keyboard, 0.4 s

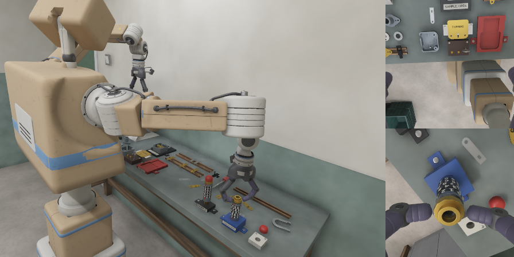R 187 474 669, 0 100 -1, 98 0 20, 34, tips 0 -26 130, 0 25 130. L -254 241 1154, 0 100 0, 72 0 -70, 126, tips 0 75 146, 0 -74 147. Base. Camera 569, 2 32 95, 100 -7 0

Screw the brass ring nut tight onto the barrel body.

R> w1 q49 index 0 1 0
